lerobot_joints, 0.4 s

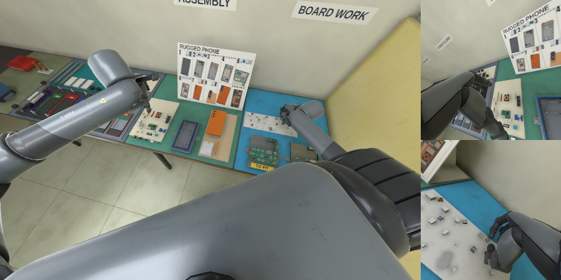R joints -21 47 5 97 27 -46 35, 429 -572 33, 0 0 -100, 88 -48 0, 3, tips 17 32 108, 25 60 109, 6 43 75, -13 40 67. L joints 56 52 -59 118 39 -83 74, 582 78 268, 0 0 -100, -100 0 0, 96, tips 17 13 122, 29 -106 123, 6 -107 125, -18 -107 121. Torso joints 760. Base. Camera 112 -22 676, 45 -16 -88, -34 -94 0
{"right_j1.pos": -20.9, "right_j2.pos": 47.1, "right_j3.pos": 4.6, "right_j4.pos": 97.4, "right_j5.pos": 27.4, "right_j6.pos": -46.0, "right_j7.pos": 34.6, "right_grip.pos": 3, "right_thumb_x.pos": 17.1, "right_thumb_y.pos": 32.4, "right_thumb_z.pos": 107.5, "right_index_x.pos": 25.1, "right_index_y.pos": 59.9, "right_index_z.pos": 108.9, "right_middle_x.pos": 5.6, "right_middle_y.pos": 43.4, "right_middle_z.pos": 75.1, "right_ring_x.pos": -13.1, "right_ring_y.pos": 40.2, "right_ring_z.pos": 66.6, "left_j1.pos": 55.7, "left_j2.pos": 51.8, "left_j3.pos": -59.0, "left_j4.pos": 118.3, "left_j5.pos": 38.6, "left_j6.pos": -83.5, "left_j7.pos": 74.0, "left_grip.pos": 100, "left_thumb_x.pos": 16.9, "left_thumb_y.pos": 12.6, "left_thumb_z.pos": 122.0, "left_index_x.pos": 29.1, "left_index_y.pos": -106.0, "left_index_z.pos": 123.5, "left_middle_x.pos": 5.6, "left_middle_y.pos": -106.9, "left_middle_z.pos": 124.6, "left_ring_x.pos": -18.0, "left_ring_y.pos": -107.0, "left_ring_z.pos": 121.0, "t1.pos": 759.6, "forward.pos": 0.0, "left.pos": 0.0, "turn_left.pos": 0.0}

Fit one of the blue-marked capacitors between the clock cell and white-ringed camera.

{"right_j1.pos": -17.0, "right_j2.pos": 47.8, "right_j3.pos": 3.2, "right_j4.pos": 92.3, "right_j5.pos": 28.9, "right_j6.pos": -44.4, "right_j7.pos": 32.8, "right_grip.pos": 2, "right_thumb_x.pos": 16.9, "right_thumb_y.pos": 33.0, "right_thumb_z.pos": 107.7, "right_index_x.pos": 25.2, "right_index_y.pos": 59.5, "right_index_z.pos": 109.0, "right_middle_x.pos": 5.6, "right_middle_y.pos": 43.5, "right_middle_z.pos": 75.2, "right_ring_x.pos": -13.4, "right_ring_y.pos": 39.9, "right_ring_z.pos": 66.2, "left_j1.pos": 55.7, "left_j2.pos": 51.8, "left_j3.pos": -59.0, "left_j4.pos": 118.3, "left_j5.pos": 38.7, "left_j6.pos": -83.5, "left_j7.pos": 74.0, "left_grip.pos": 100, "left_thumb_x.pos": 16.9, "left_thumb_y.pos": 12.6, "left_thumb_z.pos": 122.0, "left_index_x.pos": 29.1, "left_index_y.pos": -106.0, "left_index_z.pos": 123.5, "left_middle_x.pos": 5.6, "left_middle_y.pos": -106.9, "left_middle_z.pos": 124.6, "left_ring_x.pos": -18.0, "left_ring_y.pos": -107.0, "left_ring_z.pos": 121.0, "t1.pos": 759.6, "forward.pos": 0.0, "left.pos": 0.0, "turn_left.pos": 0.0}
